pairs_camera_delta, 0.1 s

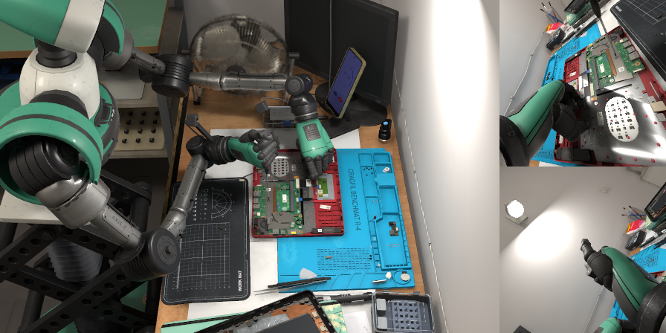R 77 -85 1594, 86 -51 -4, 28 54 -80, 0, tips 54 100 77, 23 46 56, 5 45 53, -13 42 46, -29 40 43. L 146 19 1787, 7 74 67, -29 -63 72, 1, tips 18 -35 107, 18 -59 108, 6 -43 74, -10 -40 66, -22 -39 60. Base. Camera 1246, -6 -73 -68

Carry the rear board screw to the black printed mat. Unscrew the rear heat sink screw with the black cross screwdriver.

R: position x=-3 y=-3 z=+5 rotation rx=-0.5 ry=-5.6 rz=-5.8 thumb thumb_x=+1 thumb_y=+0 thumb_z=+0 index index_x=+0 index_y=+2 index_z=-1 middle middle_x=+0 middle_y=+3 middle_z=-1 ring ring_x=+0 ring_y=+2 ring_z=-1 little little_x=+0 little_y=+2 little_z=-1 | L: position x=+0 y=+4 z=+5 rotation rx=+0.5 ry=-0.3 rz=+0.3 grip=+1 thumb thumb_x=+0 thumb_y=+0 thumb_z=-1 index index_x=-1 index_y=-1 index_z=+2 middle middle_x=+0 middle_y=+0 middle_z=+0 ring ring_x=+0 ring_y=+0 ring_z=+0 little little_x=+0 little_y=+0 little_z=+0 | base forward=+0 left=+0 turn_left=+0.0
